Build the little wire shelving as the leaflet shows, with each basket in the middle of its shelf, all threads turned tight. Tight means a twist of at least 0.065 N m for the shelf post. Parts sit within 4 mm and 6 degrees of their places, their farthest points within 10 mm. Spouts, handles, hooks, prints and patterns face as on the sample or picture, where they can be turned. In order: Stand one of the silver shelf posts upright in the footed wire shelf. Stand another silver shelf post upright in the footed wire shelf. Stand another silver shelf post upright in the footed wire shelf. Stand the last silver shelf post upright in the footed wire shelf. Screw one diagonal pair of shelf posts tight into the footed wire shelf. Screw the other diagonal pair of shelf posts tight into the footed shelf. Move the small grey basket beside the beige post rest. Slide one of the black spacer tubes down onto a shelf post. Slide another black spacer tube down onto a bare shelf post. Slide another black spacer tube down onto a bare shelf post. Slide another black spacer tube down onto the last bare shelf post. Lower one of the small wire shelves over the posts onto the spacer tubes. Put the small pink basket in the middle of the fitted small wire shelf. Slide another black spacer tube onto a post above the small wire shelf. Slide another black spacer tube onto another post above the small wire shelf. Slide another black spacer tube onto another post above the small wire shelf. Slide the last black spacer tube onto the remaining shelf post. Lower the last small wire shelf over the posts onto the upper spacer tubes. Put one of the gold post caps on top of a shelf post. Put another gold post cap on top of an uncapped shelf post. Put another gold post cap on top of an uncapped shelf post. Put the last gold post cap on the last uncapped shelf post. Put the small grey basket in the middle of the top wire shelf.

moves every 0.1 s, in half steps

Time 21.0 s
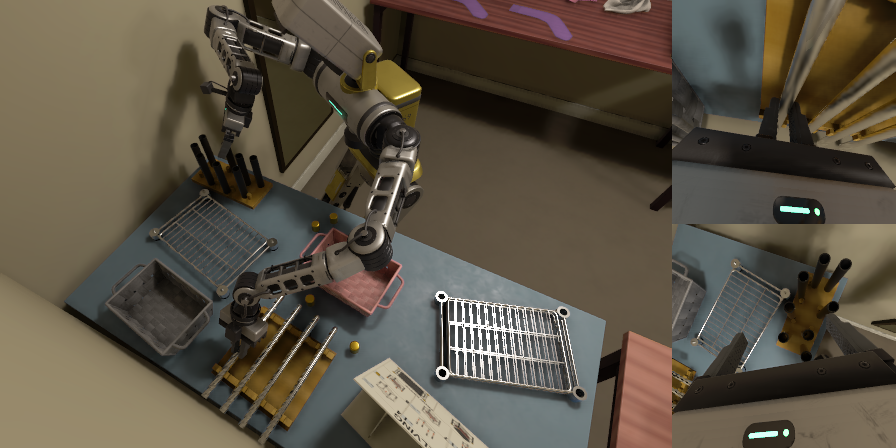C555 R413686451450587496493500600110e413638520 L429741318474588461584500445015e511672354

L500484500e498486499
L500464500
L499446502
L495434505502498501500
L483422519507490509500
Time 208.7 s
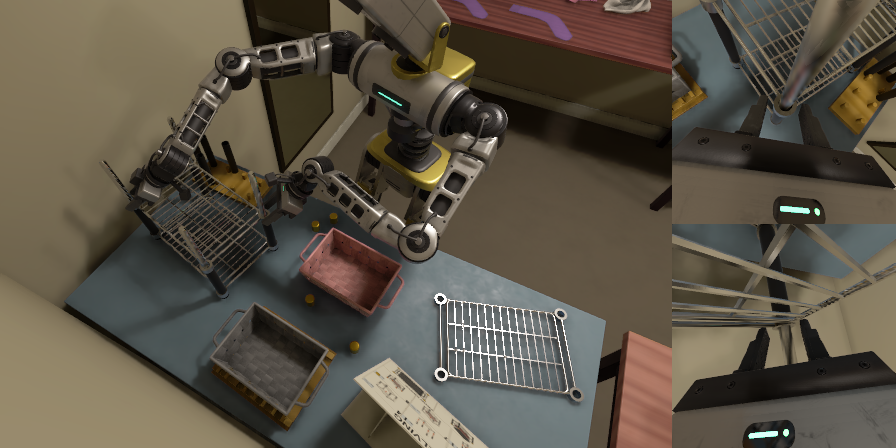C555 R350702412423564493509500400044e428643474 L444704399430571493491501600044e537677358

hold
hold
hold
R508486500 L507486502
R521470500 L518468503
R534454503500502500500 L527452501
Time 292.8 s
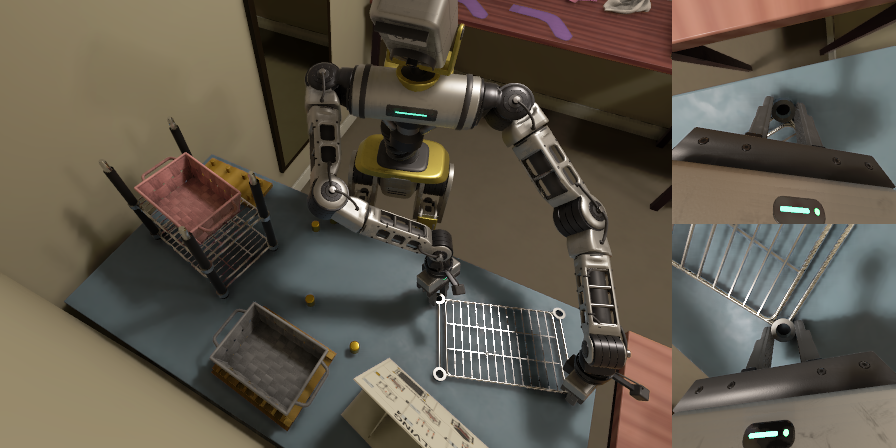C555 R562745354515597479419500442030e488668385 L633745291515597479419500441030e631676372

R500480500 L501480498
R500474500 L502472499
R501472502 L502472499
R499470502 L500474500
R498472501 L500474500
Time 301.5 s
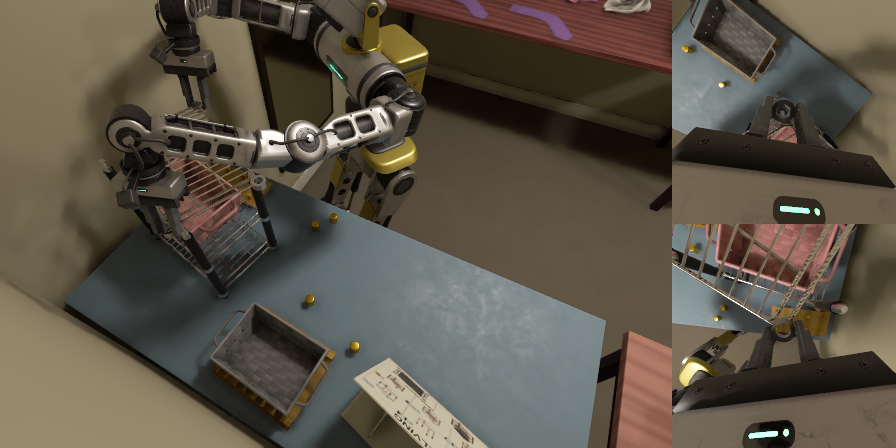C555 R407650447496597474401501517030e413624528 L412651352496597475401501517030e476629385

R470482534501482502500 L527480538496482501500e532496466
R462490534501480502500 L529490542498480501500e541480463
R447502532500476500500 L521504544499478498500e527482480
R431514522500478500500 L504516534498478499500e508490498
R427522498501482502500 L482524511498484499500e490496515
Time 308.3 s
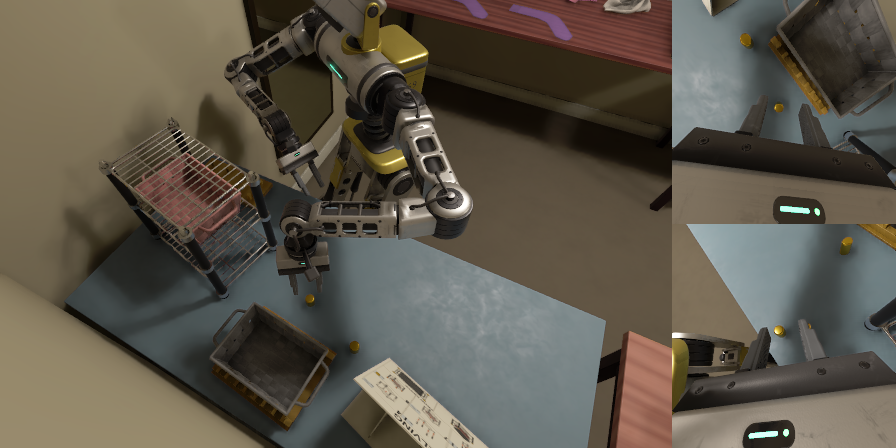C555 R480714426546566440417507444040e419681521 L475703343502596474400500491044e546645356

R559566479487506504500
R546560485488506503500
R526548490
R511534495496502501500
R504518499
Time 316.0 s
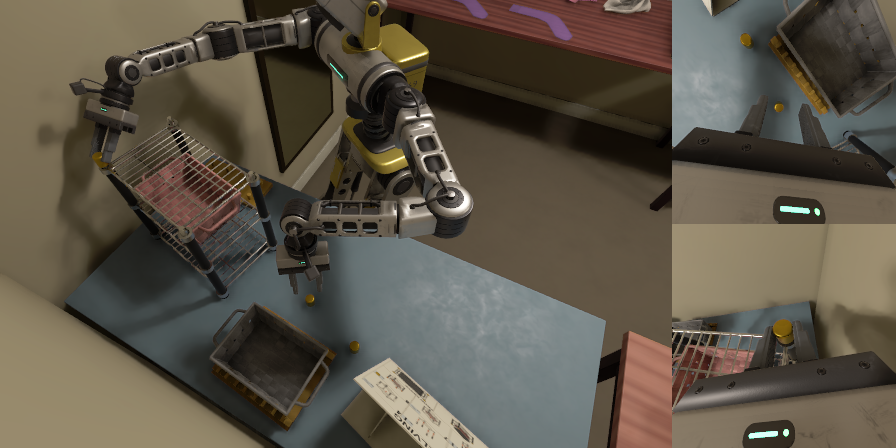C555 R352661411466560427409499542025e413644507 L475703343502596474400500491044e546644356

R499532498
hold
hold
R501526498
R501528498
R501530496
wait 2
R499516498501500498500
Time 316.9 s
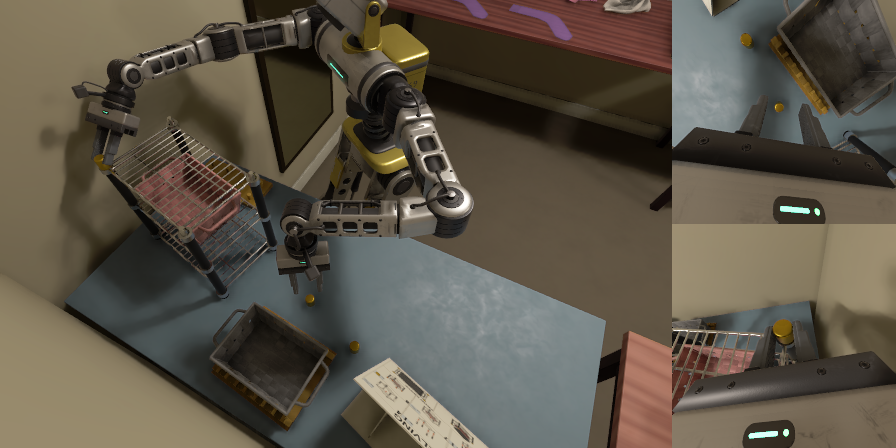C555 R351663411466560427409499542025e413644507 L476703343502596474400500491044e546645356

R500504500500500500515
R500502500
hold
hold
hold
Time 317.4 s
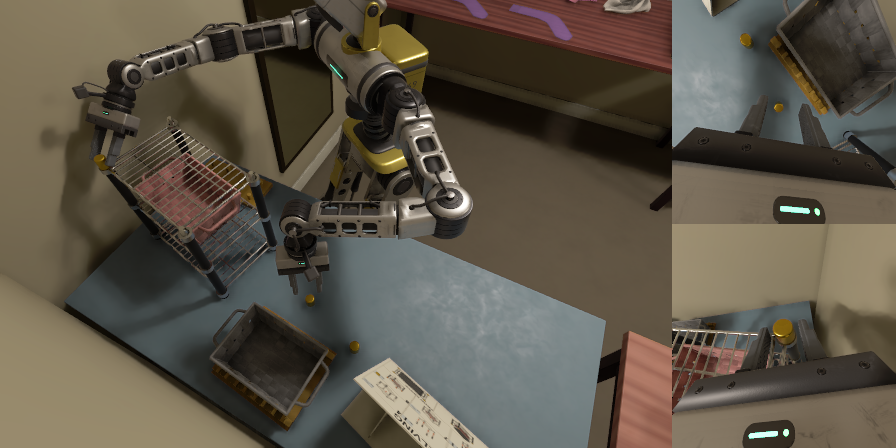C555 R351663411466560427409499542040e413645507 L475703343502597474400500491044e546645356

R500498500
hold
hold
hold
R505492511
R512480526
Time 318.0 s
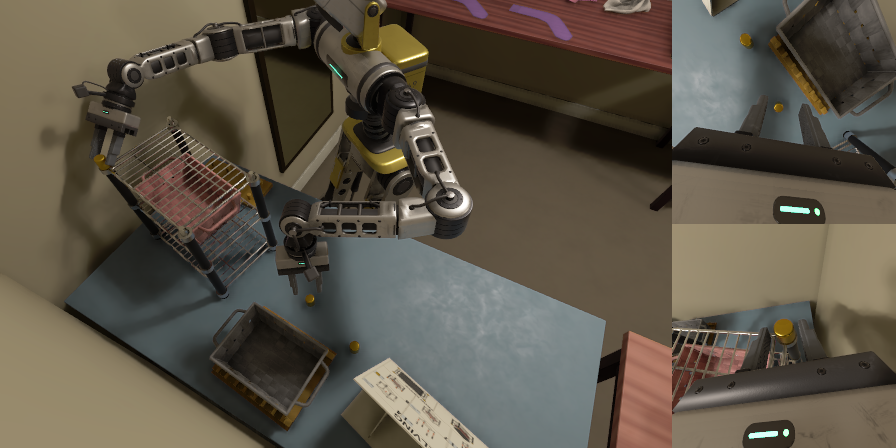C555 R352662412466560427409500542040e413644509 L475703343502597474400500491044e546645356

R522466540502502499500
R534458545504504501500e491478563
R555456540511508503500e494462558
R577460536518514503500e499454546
R594468529521516502500e503448526
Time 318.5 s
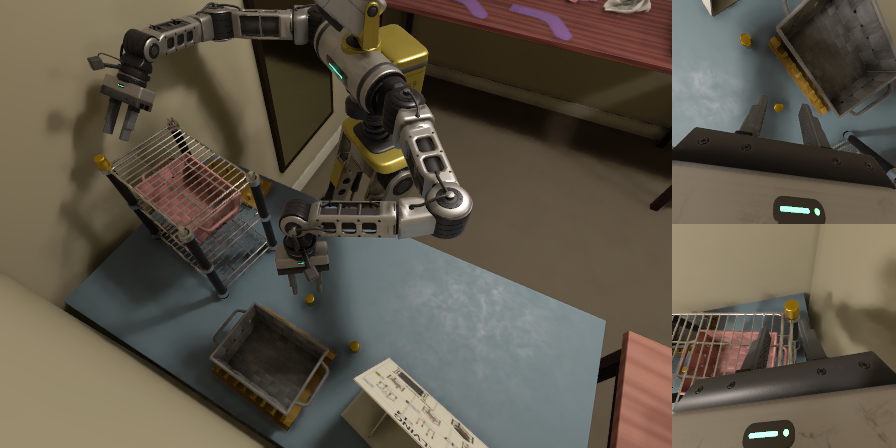C555 R365651423460564434412494548040e410637524 L475703343502597474400500491044e546644356

R600482523525514501500
R604494516527512499500
R608506513526510497500
R607520509526504497500
R605530505526500495500
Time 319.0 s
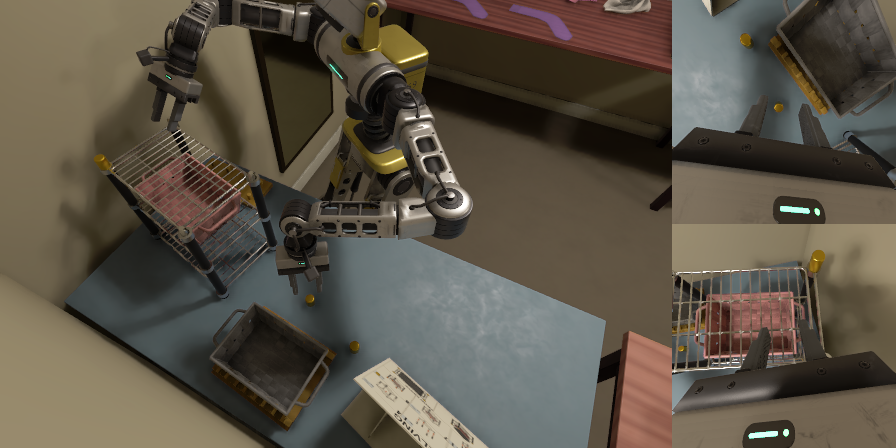C555 R390650428454576454417483554040e412627522 L475703343502597474400500491044e546645356

R607540503523496491500e507486467
R604546501520492490500e506490471
R599552499516488489500
R594558494514484490500
R591566493514482490500
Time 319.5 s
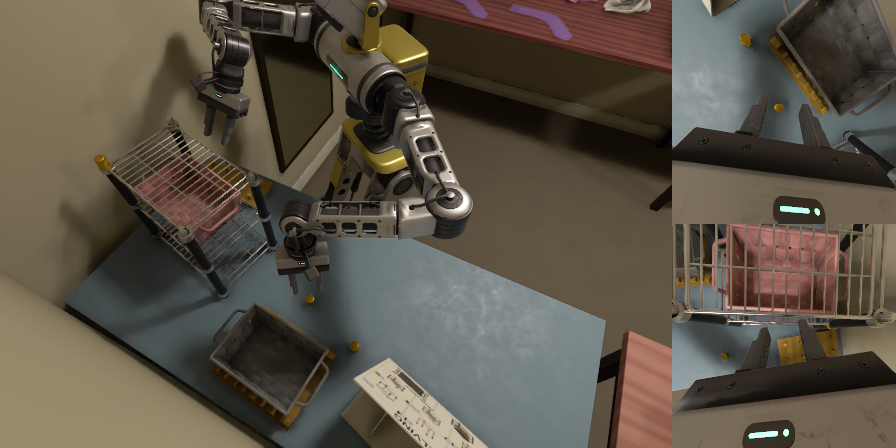C555 R421664428464587467412480543040e414626513 L475703343502596474400500491044e546645356

R589568491511480488500
R586570488509478489500
R584574487507476490500e504534463
R581578485505474488500e505534467
R577578484505472488500e507540467
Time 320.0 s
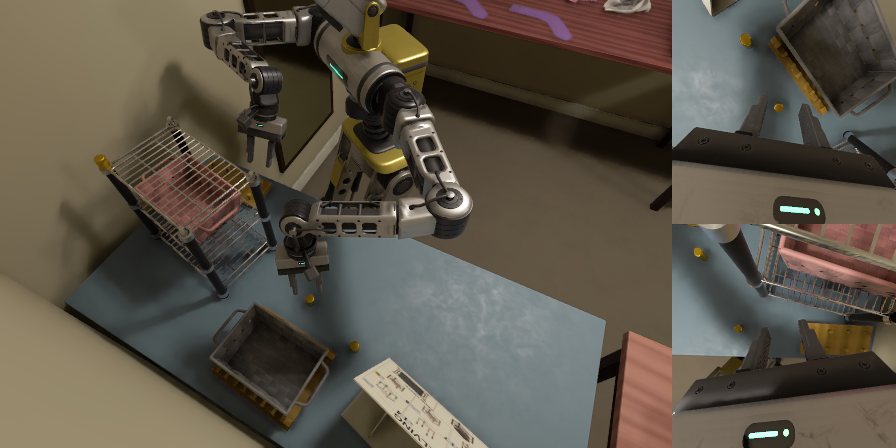C555 R445684425480593468403487521040e415635503 L475703343502596474400500491044e546645356

R574580481504470491500
R571582480502470491500
R569584478501470489500
R566586477500470492500
R562588476500470492500
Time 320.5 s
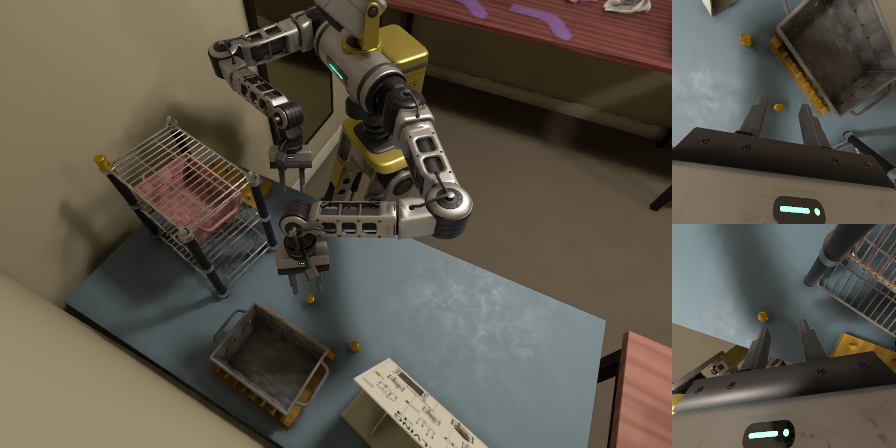C555 R465708420498595467400495492040e419650493 L475703343502596474400500491044e546645356

R556588478500470492500
R546584481498474494500
R535574484497480497500e522540481
R520556488497488497500e514526490
R509538493
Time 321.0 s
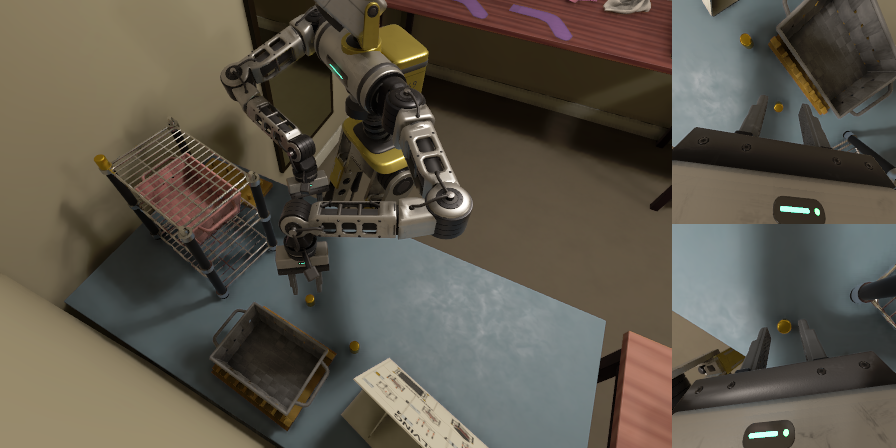C555 R476729415510594467404500471040e425663487 L475703343502596474400500491044e546645356

R502518499
R500504500500500500500
hold
R500500500
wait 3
R501510502
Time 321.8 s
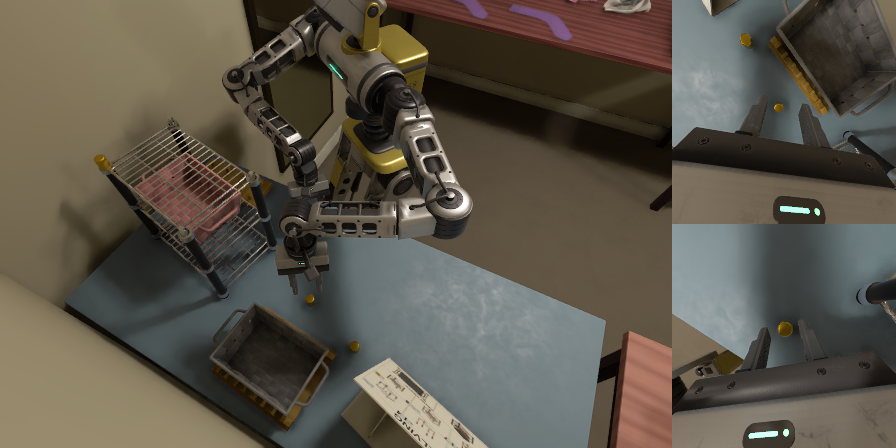C555 R476731415510594467404500471040e426664487 L475703343502597474400500491044e546645356

R501524502
R501536502
R501540502
R501536502
R501528502
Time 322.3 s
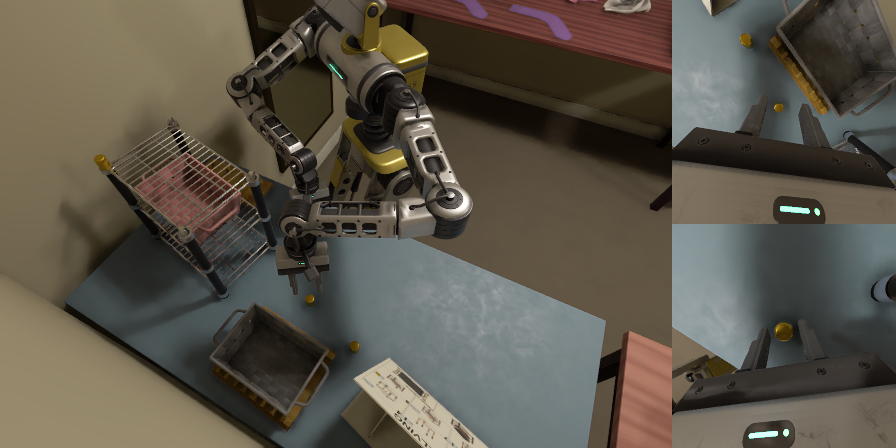C555 R476740415510594467404500471040e427669488 L475703343502597474400500491044e546645356

R501522502
R500518500
hold
hold
R500500500500500500460
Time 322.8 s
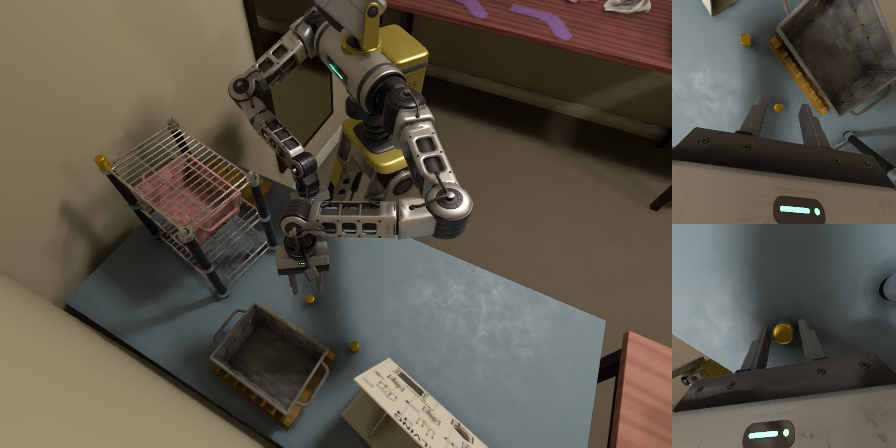C555 R477744415510594467404500471040e428672488 L475703343502597474400500491044e546645356

hold
hold
hold
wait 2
R500484500
R500464500
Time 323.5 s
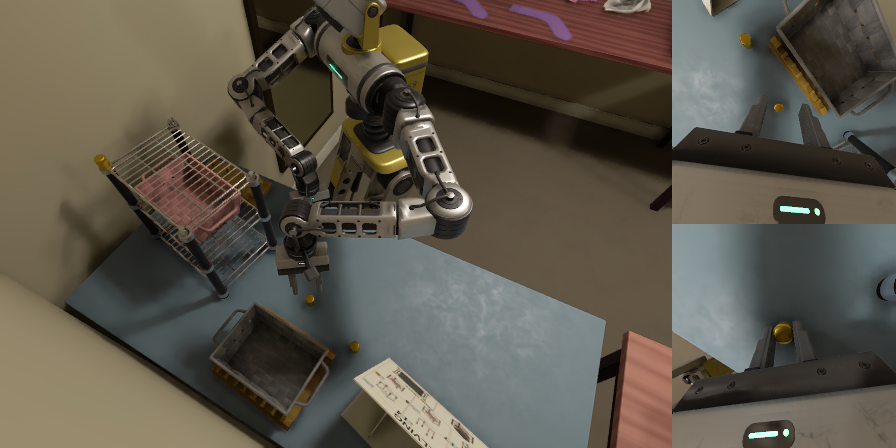C555 R477741415510594467404500471025e428671488 L475703343502597474400500491044e546645356

R498444499
R495428497501502498500e484456501
R491410496502506493500e481452505
R485400498503508489500e479452512
R480396497504510486500e478452517
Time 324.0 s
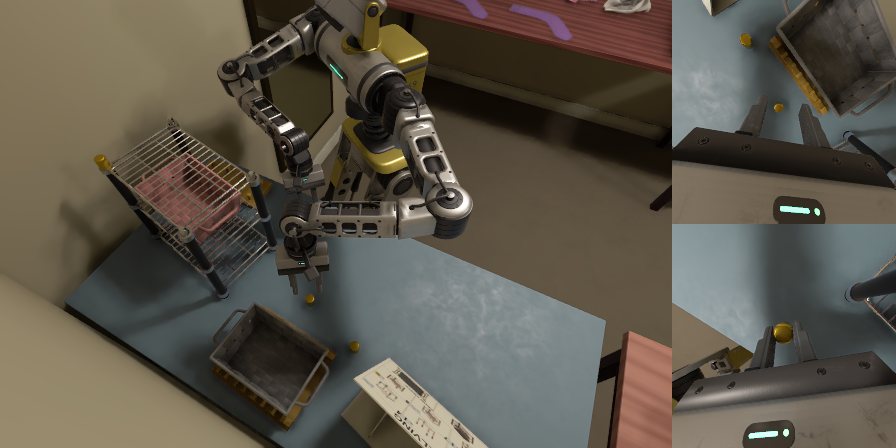C555 R474718415514594468403506475025e423660489 L475703343502597474400500491044e546645356

R477396498504512484500e480454518
R475396499504512484500
R471398500504512484500
R469398501504512484500
R467400501502510487500
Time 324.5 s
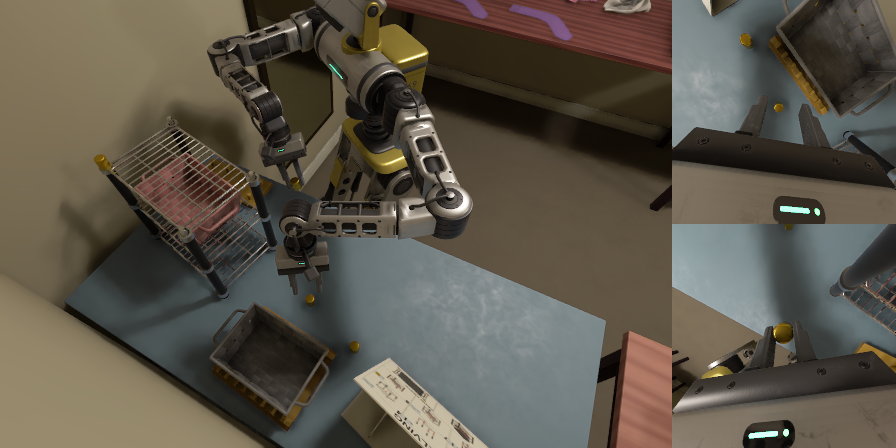C555 R467692415524592469403520486025e418648494 L475703343502597474400500491044e546645356

R464400498502508493500
R460402493501504498500
R456406484499498504500e508444491
R453410474497492511500e515440485
R452416462495488518500
